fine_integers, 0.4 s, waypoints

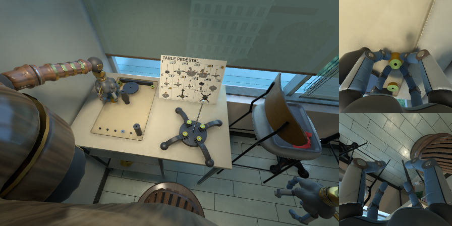R 304 -499 934, 0 0 -100, 0 100 0, 80, tips 0 -50 179, 50 0 179, 0 50 179, -50 0 179. L 597 613 906, 1 0 -100, -90 43 -1, 41, tips 0 30 179, 30 -1 179, 1 -31 179, -30 1 179. Base. Camera 101 22 1703, 52 17 -84, 31 -95 0
30366,-49866,93379,-8,-31397,-1,7960,0,-4965,17915,4950,2,17911,2,4954,17909,-4954,2,17910,59693,61294,90555,-16723,26478,-48,4144,0,3015,17903,3018,-57,17932,65,-3089,17884,-3044,118,17895,0,0,0

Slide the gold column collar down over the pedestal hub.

30375,-49880,93377,-8,-31398,-22,7944,0,-4960,17918,4960,2,17923,1,4963,17921,-4963,3,17922,58823,60919,91824,-16745,26528,-52,3749,0,3031,17850,3049,-110,17903,-56,-2664,17766,-2700,88,17757,-7,15,1
